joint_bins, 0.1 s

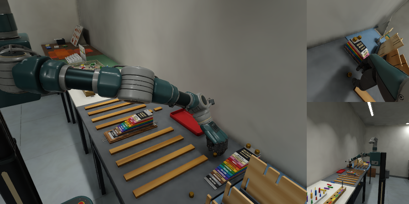R joints 86 39 -123 53 -113 65 -74, 660 -439 41, 0 -2 -100, 25 -97 2, 14, tips 15 26 124, 15 67 125, 6 43 74, -10 40 66, -21 39 60. Torso joints 768. Base. Camera 119 -808 598, 47 74 -47, 85 -53 0

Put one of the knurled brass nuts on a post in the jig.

125 125 129 120 131 127 125 36 128 128 128 128 128 128 128 128 128 128 128 128 128 128 128 128 128 128 128
